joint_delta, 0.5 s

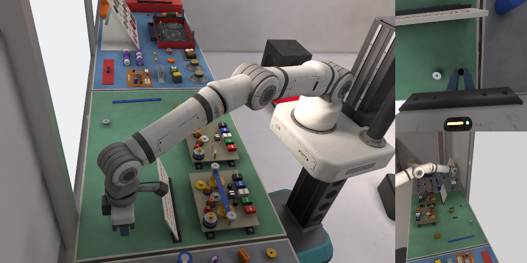R joints -16 71 37 0 72 26, 786 205 45, 0 0 -100, 18 98 -1, 12. Torso joints 531. Base. Camera 852 659 730, -35 -69 -63, -92 37 10

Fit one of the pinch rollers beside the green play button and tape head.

R523270831501401477488 B500500500
